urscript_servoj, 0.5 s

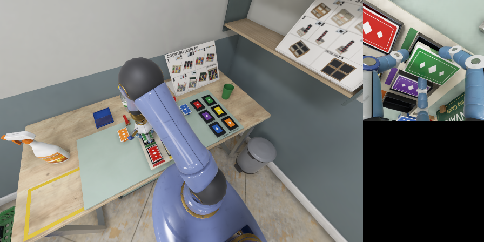R joints -20 36 -9 115 11 30 3, 466 92 63, 0 0 -100, 100 0 0, 57, tips 0 -35 146, 33 17 146, -34 17 146. Torso joints 544. Base. Camera 5 116 780, 52 -28 -81, -47 -88 0
servoj([-0.3449, 0.6238, -0.1497, 2.0059, 0.1838, 0.5264, 0.0598])
rq_move(152)
set_thumb([0.000, -0.035, 0.146])
set_index([0.033, 0.017, 0.146])
set_middle([-0.034, 0.017, 0.146])
set_torso([0.544])
set_base([0.000, 0.000, 0.0000])

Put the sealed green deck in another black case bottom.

servoj([-0.3608, 0.6227, -0.1530, 2.0394, 0.1840, 0.4551, 0.0700])
rq_move(178)
set_thumb([0.000, -0.034, 0.145])
set_index([0.026, 0.015, 0.145])
set_middle([-0.027, 0.016, 0.144])
